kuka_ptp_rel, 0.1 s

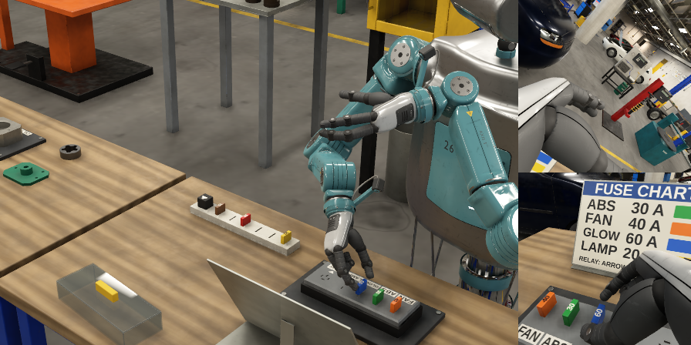R joints 31 28 -46 116 37 -56 56, 431 6 84, -13 63 -76, 97 23 3, 23, tips 16 21 124, 15 74 125, 7 44 66. L joints 74 12 -53 131 11 -96 146, 476 -43 442, 51 -85 -10, -84 -52 15, 96, tips 15 12 123, 21 -106 124, 4 -106 125. Torso joints 339. Base. Camera 1403 937 1035, -54 -70 -47, -79 61 0

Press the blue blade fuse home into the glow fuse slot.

R: PTP_REL {A1 -0.36, A2 1.21, A3 -0.46, A4 1.99, A5 -0.57, A6 -0.23, A7 1.46}
R: GRIP(24.9)
L: PTP_REL {A1 -0.06, A2 0.05, A3 -0.01, A4 -0.01, A5 -0.01, A6 0.08, A7 0.00}
